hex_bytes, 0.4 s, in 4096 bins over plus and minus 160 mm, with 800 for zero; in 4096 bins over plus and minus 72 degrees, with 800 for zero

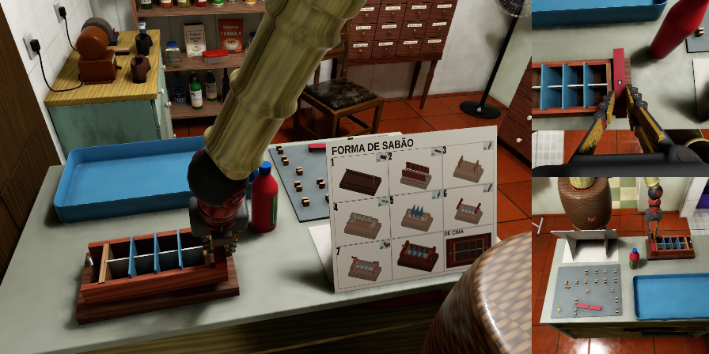R -85 566 518, -9 91 40, 98 1 22, 21. Base. Camera 678, 1 61 79, 100 -1 0

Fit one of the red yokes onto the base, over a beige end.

7BE7FA88D800800800FFF800800800
